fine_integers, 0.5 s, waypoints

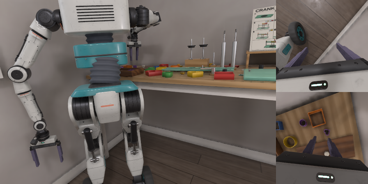R 630 -282 910, 16 5 -99, 30 -95 0, 50. L 40 401 361, 0 0 -100, 0 100 0, 128. Base. Camera -868 -26 988, 95 -17 -26, -20 -98 -7
63033,-28233,91016,-30645,-4760,-2567,5015,4046,40064,36082,22,-31416,0,12800,0,0,0

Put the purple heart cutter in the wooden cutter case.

67748,-29142,88913,-30733,-3838,-3441,5015,4037,40058,36075,21,-31420,1,12800,-14,7,-1
